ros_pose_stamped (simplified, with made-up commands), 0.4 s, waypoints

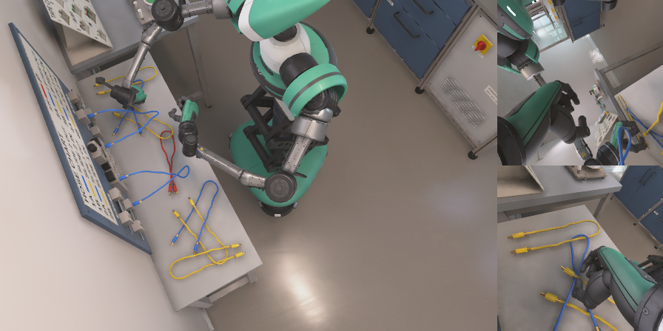R 569 -296 835, 37 -11 -92, -77 -60 -24, 5, tips 17 32 107, 18 62 108, 6 43 74, -10 41 66, -21 39 59. L 414 -102 984, 36 -89 -29, 93 38 -1, 14, tips 17 -26 107, 18 -67 108, 6 -44 74, -10 -40 66, -22 -39 59. Base. Camera 498 672 2209, -15 -33 -93, -88 48 -2
right_pose: {position: {x: 0.5689, y: -0.2961, z: 0.8348}, orientation: {x: -0.872, y: 0.448, z: -0.192, w: 0.038}}
right_gripper: {position: 0.0051}
right_thumb: {thumb_x: 0.0175, thumb_y: 0.0324, thumb_z: 0.1068}
right_index: {index_x: 0.0179, index_y: 0.0616, index_z: 0.1080}
right_middle: {middle_x: 0.0064, middle_y: 0.0433, middle_z: 0.0741}
right_ring: {ring_x: -0.0096, ring_y: 0.0405, ring_z: 0.0657}
right_little: {little_x: -0.0214, little_y: 0.0393, little_z: 0.0593}
left_pose: {position: {x: 0.4138, y: -0.1022, z: 0.9842}, orientation: {x: 0.446, y: 0.668, z: -0.335, w: 0.493}}
left_gripper: {position: 0.0142}
left_thumb: {thumb_x: 0.0173, thumb_y: -0.0263, thumb_z: 0.1066}
left_index: {index_x: 0.0176, index_y: -0.0673, index_z: 0.1076}
left_middle: {middle_x: 0.0065, middle_y: -0.0437, middle_z: 0.0740}
left_ring: {ring_x: -0.0101, ring_y: -0.0401, ring_z: 0.0662}
left_little: {little_x: -0.0217, little_y: -0.0391, little_z: 0.0593}
base: {forward: 0.0000, left: 0.0000, turn_left: 0.000}

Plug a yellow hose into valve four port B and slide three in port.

right_pose: {position: {x: 0.5713, y: -0.3021, z: 0.8018}, orientation: {x: -0.875, y: 0.442, z: -0.191, w: 0.038}}
right_gripper: {position: 0.0060}
right_thumb: {thumb_x: 0.0181, thumb_y: 0.0322, thumb_z: 0.1061}
right_index: {index_x: 0.0181, index_y: 0.0618, index_z: 0.1072}
right_middle: {middle_x: 0.0063, middle_y: 0.0433, middle_z: 0.0742}
right_ring: {ring_x: -0.0096, ring_y: 0.0405, ring_z: 0.0658}
right_little: {little_x: -0.0212, little_y: 0.0393, little_z: 0.0594}
left_pose: {position: {x: 0.4138, y: -0.1023, z: 0.9840}, orientation: {x: 0.446, y: 0.668, z: -0.335, w: 0.493}}
left_gripper: {position: 0.0144}
left_thumb: {thumb_x: 0.0173, thumb_y: -0.0267, thumb_z: 0.1067}
left_index: {index_x: 0.0176, index_y: -0.0674, index_z: 0.1075}
left_middle: {middle_x: 0.0065, middle_y: -0.0438, middle_z: 0.0741}
left_ring: {ring_x: -0.0100, ring_y: -0.0407, ring_z: 0.0665}
left_little: {little_x: -0.0213, little_y: -0.0390, little_z: 0.0590}
base: {forward: 0.0001, left: 0.0000, turn_left: 0.000}
